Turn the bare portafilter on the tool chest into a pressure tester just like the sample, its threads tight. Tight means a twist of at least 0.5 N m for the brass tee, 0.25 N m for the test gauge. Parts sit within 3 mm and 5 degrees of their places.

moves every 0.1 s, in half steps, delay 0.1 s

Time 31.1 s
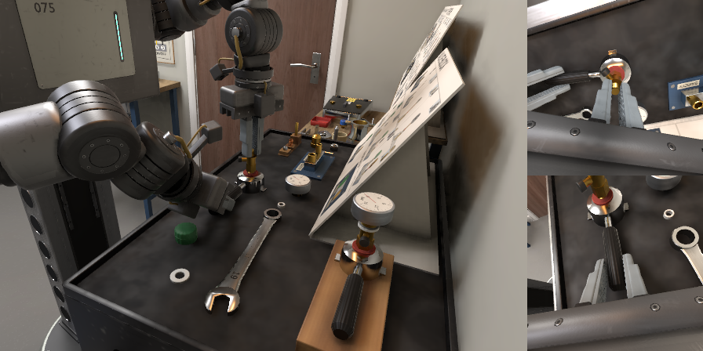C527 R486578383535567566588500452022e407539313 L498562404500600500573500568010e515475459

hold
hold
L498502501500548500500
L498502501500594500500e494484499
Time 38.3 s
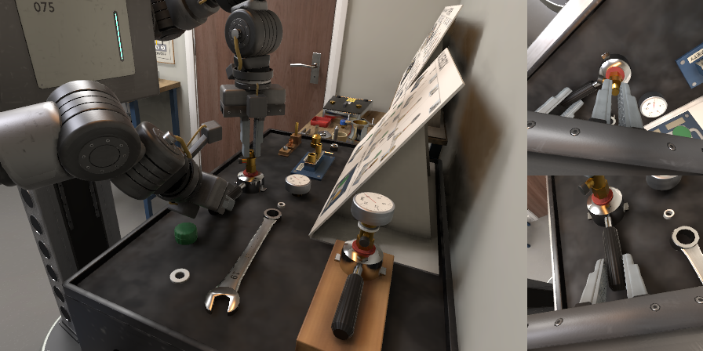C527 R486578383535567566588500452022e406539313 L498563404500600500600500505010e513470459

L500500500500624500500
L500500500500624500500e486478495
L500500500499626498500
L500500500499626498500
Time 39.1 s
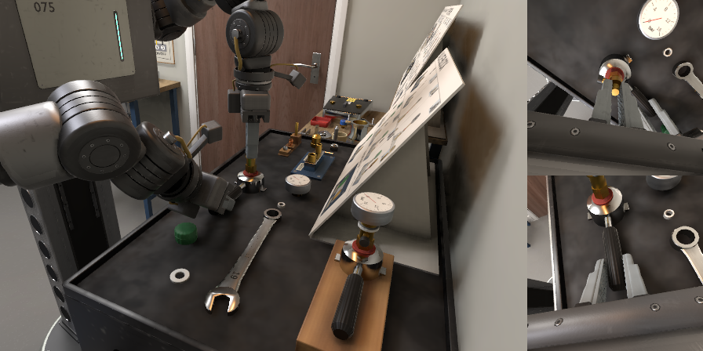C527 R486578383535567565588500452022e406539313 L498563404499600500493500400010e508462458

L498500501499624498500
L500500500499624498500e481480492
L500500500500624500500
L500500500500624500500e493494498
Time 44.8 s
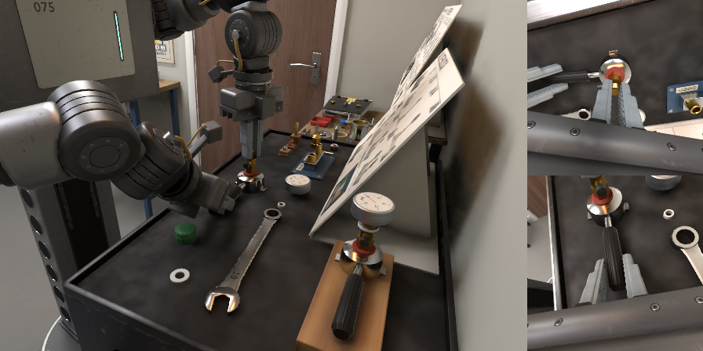C527 R486578383535567565588500452022e406539313 L498563404500600500584500554010e514473459

L500500500500628500500
L500500500500630500500
L500500500500630500500e489478499
L500500500500630500500
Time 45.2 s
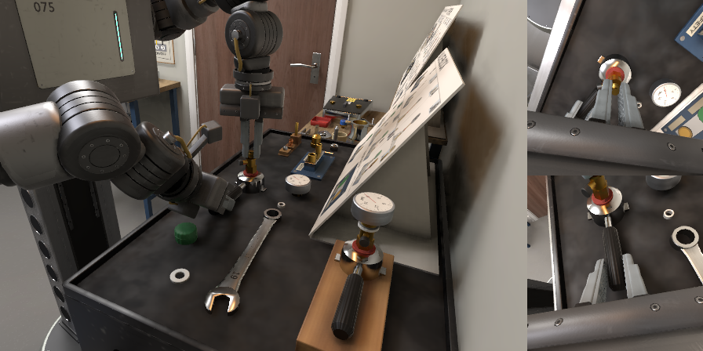C527 R486578383535567565588500452022e406539313 L498563404500600500596500471010e513469459

L500500500500630500500
L500500500500630500500e486478495
L500500500500630500500
L498500501499630498500
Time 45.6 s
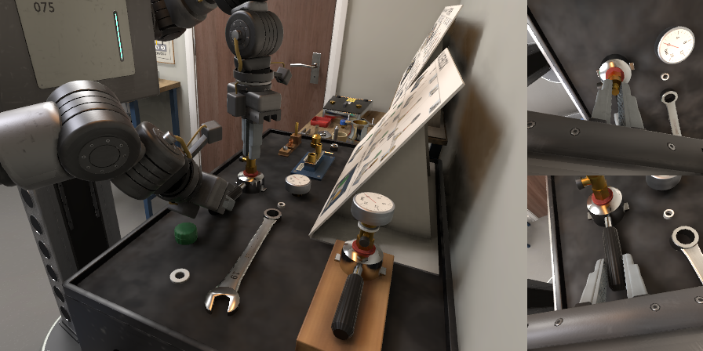C527 R486578383535567565588500452022e406539313 L498563404499600500539501408010e510465458

L498500501499628498500e485478497
L500500500500628500500
L500500500500630500500
L500500500500630500500e482478494
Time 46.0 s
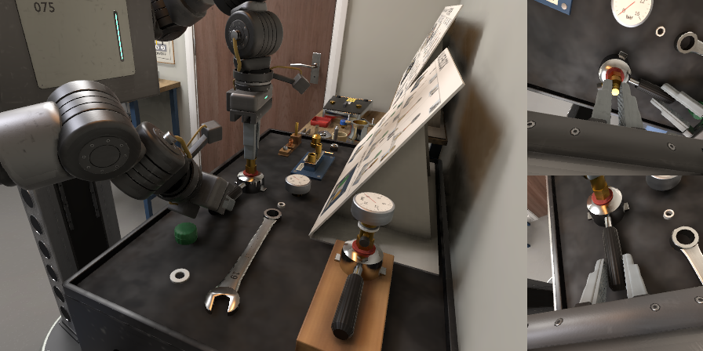C527 R486578383535567565588500452022e406539313 L498563404500600500454500411010e507461457

L500502500499628498500
L500502500499630498500e493492498
L500500500499628498500
L500502500500628500500e500500500
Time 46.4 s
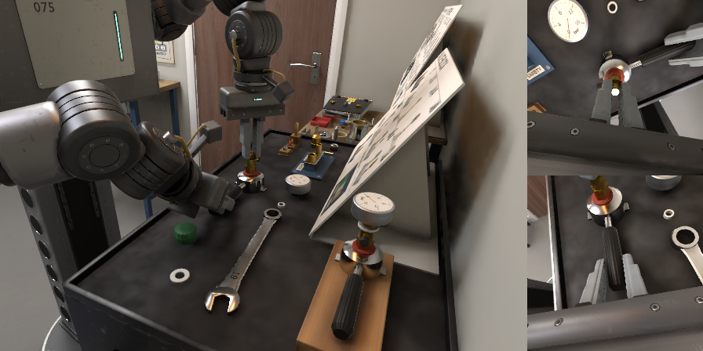C527 R486578383536567565588500452022e406539313 L498563404500600500402500478010e505459456

L500500500500630500500e503502500
L500500500500630500500
L500500500500622500540e504504502
L500500500500580500540
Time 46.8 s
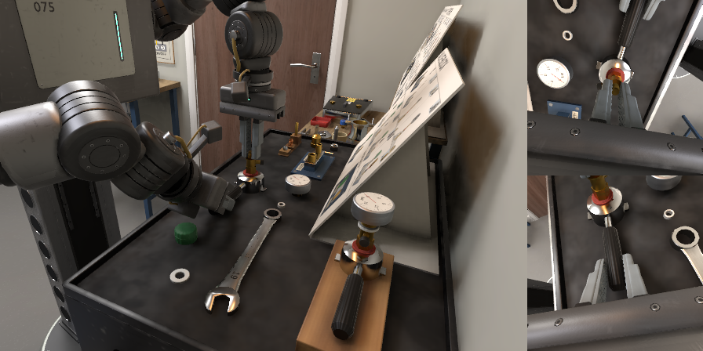C527 R486578383535567566588500452022e406539313 L498563404500600500420500560010e505459456

L500500500500536500540
L500500500500508500527
hold
hold
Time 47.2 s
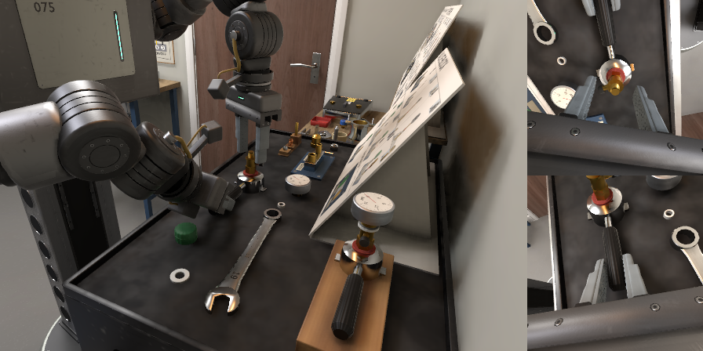C527 R486578383535567566588500452022e407539313 L498563404500600500438500579056e505459456

L500500500500490500500
L500500500500454500500
L500500500500412500500
L501504502500386500500
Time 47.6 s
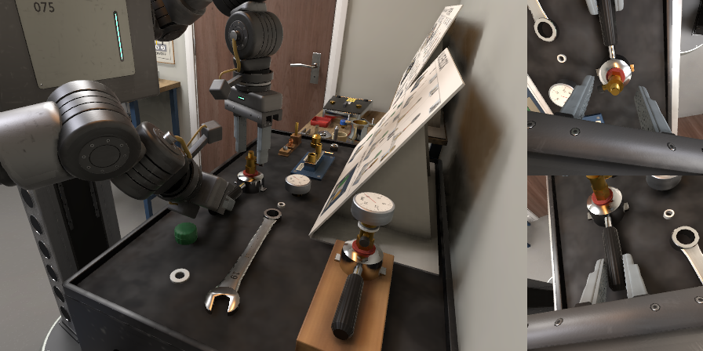C527 R486578383535567566588500452022e407539313 L498563404500600500425500566056e507461457

L503508500500378500500
L504516499500378500500
L506520498500378500500
L506522498500380500500e516532498
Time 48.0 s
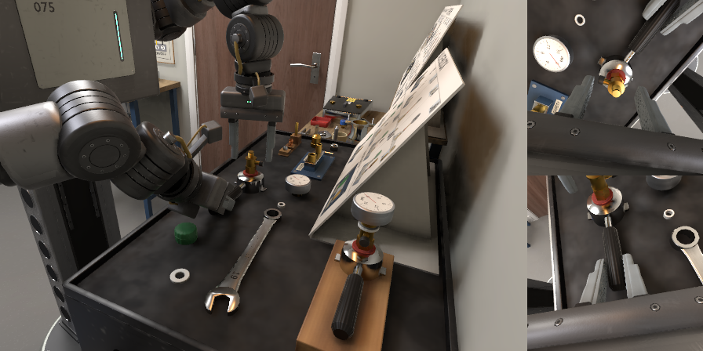C527 R486578383535567565588500452022e406539313 L498565404500600500401500490056e511467457

L504522499500378500500e513530497
L504518499500380500500
L503514500500386500460
L502506499500424500460
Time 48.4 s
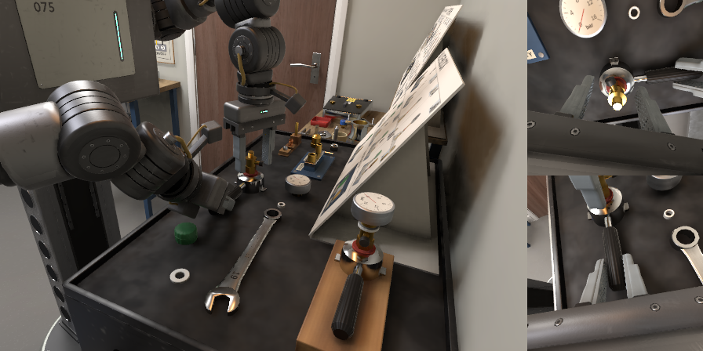C527 R486578383535567566588500452022e407539313 L499569403500600500439500420056e514473457

L500502500500466500460
L500498500500494500461
hold
hold
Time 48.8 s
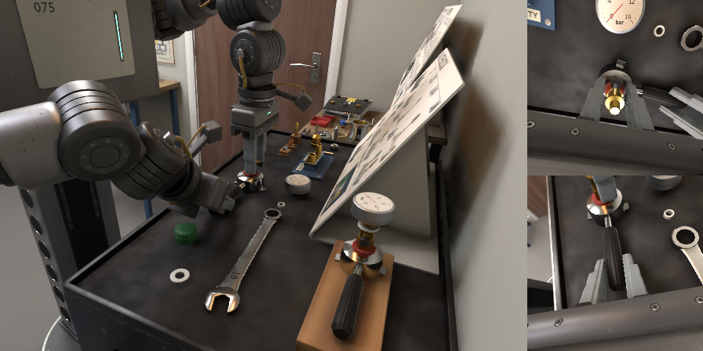C527 R486578384535567566588500452022e407539313 L499570403500600500460500408021e514474457

L500500500500506500500
L499500498500536500500
L498500497500570500500
L498500497500590500500e485478491
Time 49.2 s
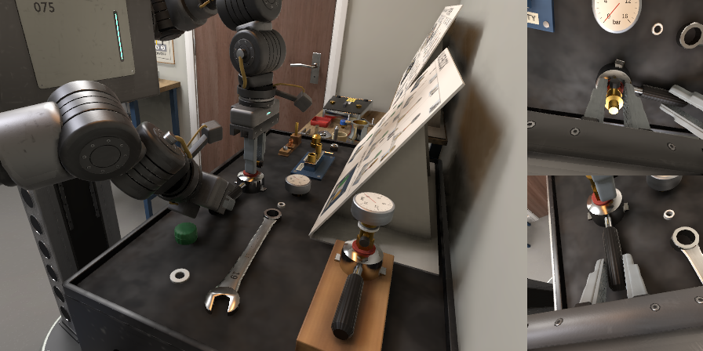C527 R486578384535567566588500452022e407539313 L499570403500600500448500415021e514474457

L498500497500594500500
L496500498499594498500
L496500498499594498500
L496500498499594498500
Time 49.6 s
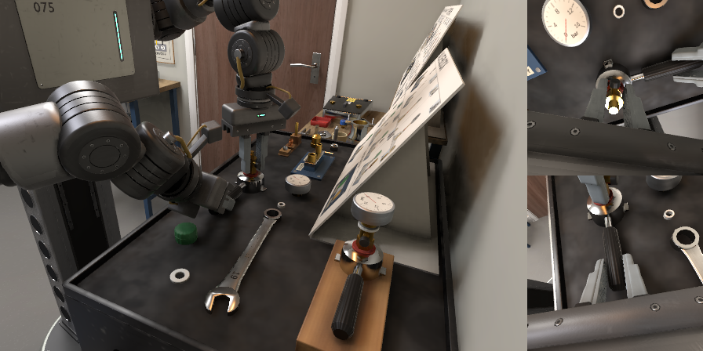C527 R486578384536567566588500452022e407539313 L498570402500600500407500462021e511470455

L496500498500588500500
L497500500499558498500
L500500500499526498500
hold
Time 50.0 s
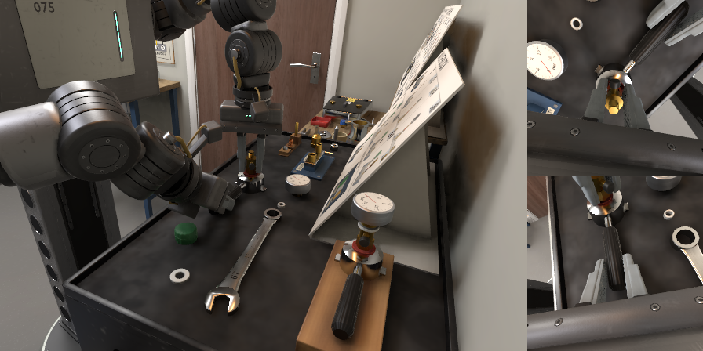C527 R486578383536567565588500452022e406539313 L497570402500600500401500510021e510468454

hold
L500500500500518500500
L500500500500536500500
L498500501499546498500
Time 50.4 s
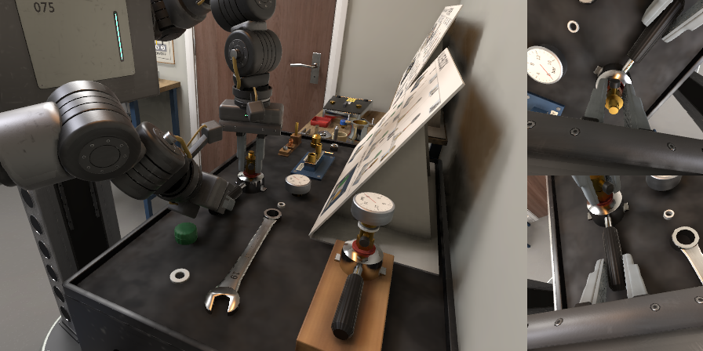C527 R487578383536567566588500452022e406539313 L497570402500600500402500518021e509468454

L498500501499546498500e489486496
L498500501500548500500
L498500501500546500500
L498500501500538500500
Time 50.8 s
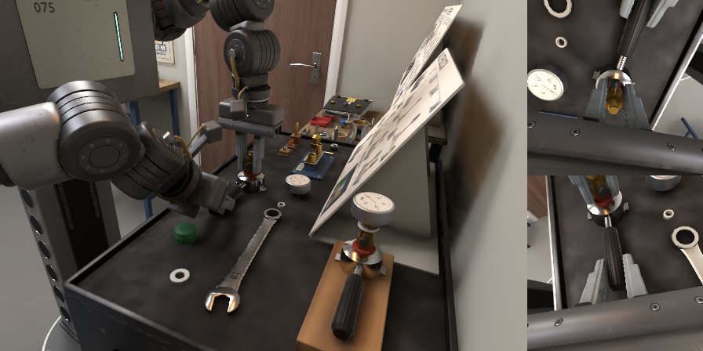C527 R487578383536567565588500452022e406539313 L497570402500600500412500548021e508466454

L498500501500530500500
L498500501500524500500
L498500501500522500500
L498500501500522500500
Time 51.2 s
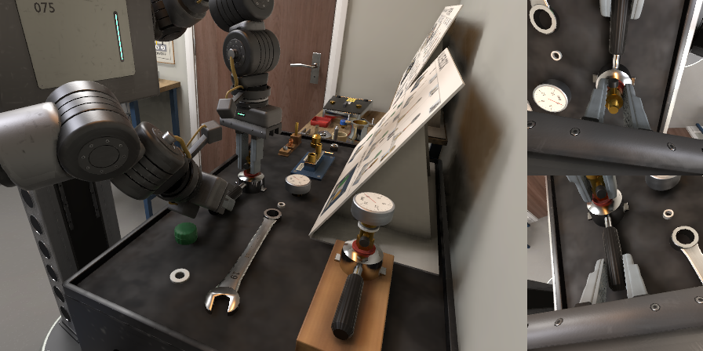C527 R487578383536567565588500452022e406539313 L497570402500600500423500563021e507465454

L498500501500524500500
L497500500500524500500
L497500500500522500500
L497500500500516500500
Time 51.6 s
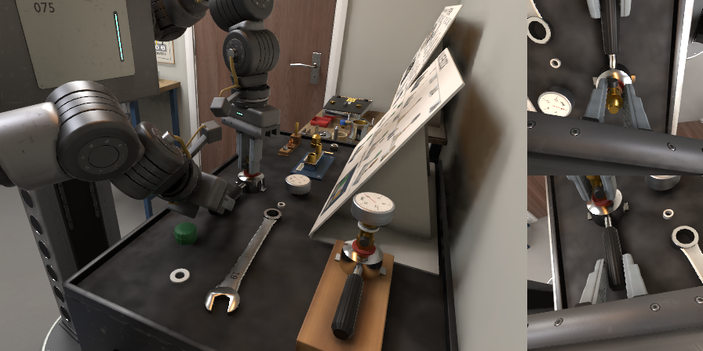C527 R486578383536567565587500451022e406539313 L497570402500600500432500573021e507464453

hold
hold
R500500500500498500524 L497500500500506500523
hold
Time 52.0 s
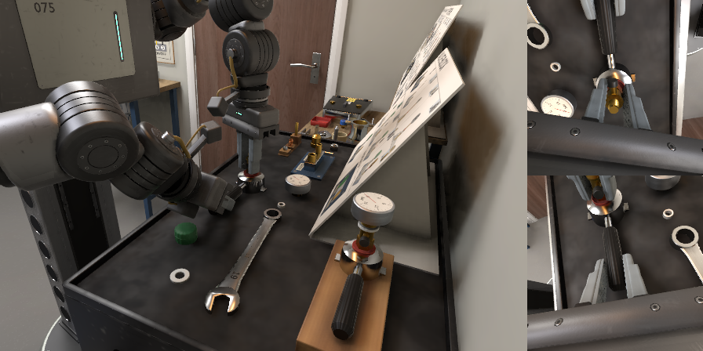C527 R486578383536567565587500451022e406539313 L497570402500600500434500575021e507464453

hold
hold
hold
L501498502500500500500
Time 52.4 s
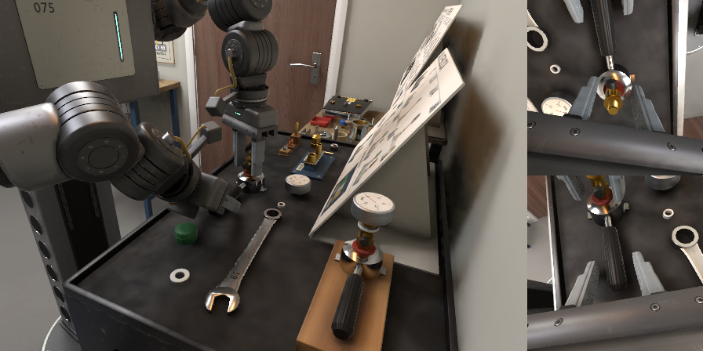C527 R486578383536567566588500452046e406539313 L496570402500600500436500577044e507464453

R500498500
R498490497 L500490500
R493480491 L499480498
R484460482 L499462496499498498500
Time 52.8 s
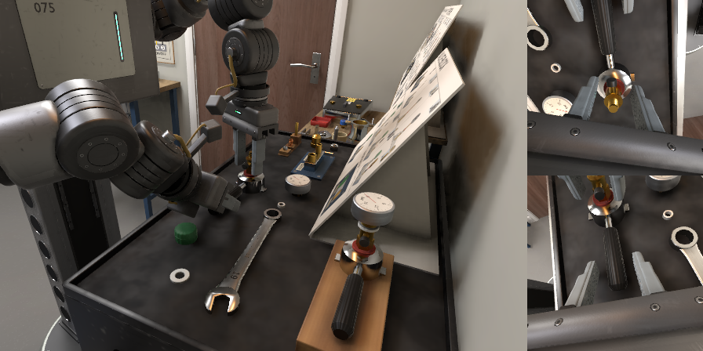C527 R486576383536567566588500452046e406538312 L496568402500600500436500577044e506463454

R470442475 L496450488496494498496
R450430465 L487454464486482498500
R430434458 L478466436476468498500
R414446448 L470486406466454499500e495508481
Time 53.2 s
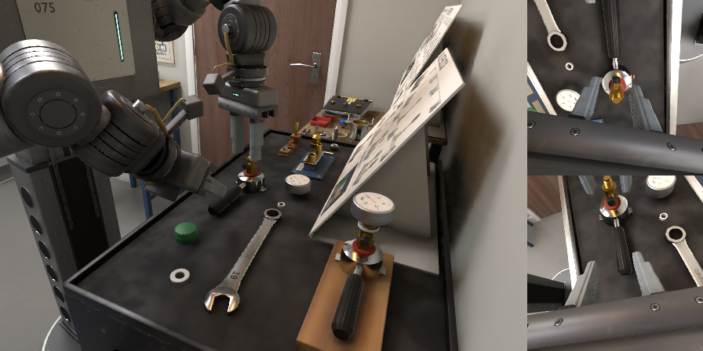C527 R477564376536567565588500452046e398531306 L494560396502600492428507569040e505459455

R404462438 L465496383457446500500
R395476430 L461502371450440504500
R391484428 L459500369448440508500
R394488428 L459500372447442513500
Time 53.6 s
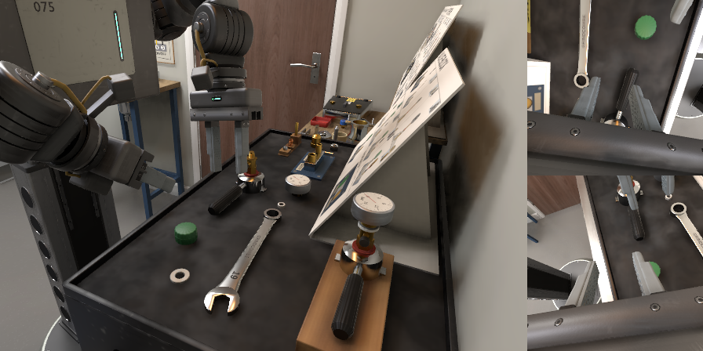C527 R458558363536567565587500452046e376527299 L487560372508593464408521532040e504465447

R403490434 L460500374445444517500e484552444
R425494449 L461500375445446520500
R450496468 L461500378444450523500
R475498484 L467510396452460522500
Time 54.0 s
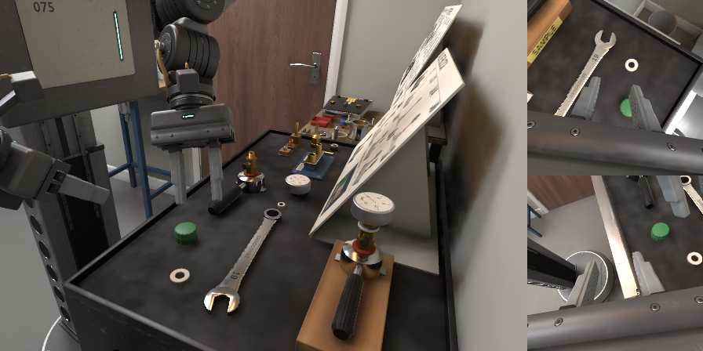C527 R442556353536567565588500452046e357523297 L480560348516577438401512490040e500476436

L477520422462470519500
L486526453476482511500
L494524479488492504500
L498516494
